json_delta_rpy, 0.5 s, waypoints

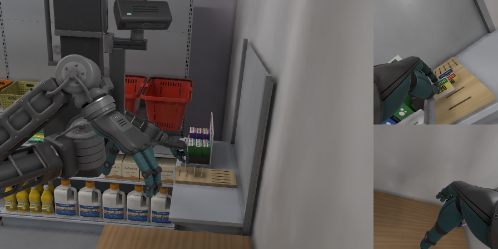R 174 -491 564, 1 0 -100, 87 -49 1, 96, tips 15 -12 123, 21 106 124, 4 106 125, -13 107 122. L 378 502 74, 39 -4 -92, -91 11 -39, 0, tips 19 -51 120, 21 -63 126, 5 -36 72, -9 -32 67. Base. Camera 211 -1143 953, 9 92 -38, 99 -7 7

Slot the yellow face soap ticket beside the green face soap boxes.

{"right": {"position": {"x": 0.0, "y": 0.1, "z": 0.0}}, "left": {"position": {"x": -8.3, "y": 111.1, "z": 9.0}, "rotation": {"roll": 3.0, "pitch": -1.4, "yaw": 1.0}, "thumb": {"thumb_x": 0.5, "thumb_y": -5.8, "thumb_z": -2.5}, "index": {"index_x": -0.3, "index_y": 8.4, "index_z": -2.4}, "middle": {"middle_x": 0.0, "middle_y": -0.7, "middle_z": -0.2}, "ring": {"ring_x": 0.2, "ring_y": -0.5, "ring_z": -0.8}}}
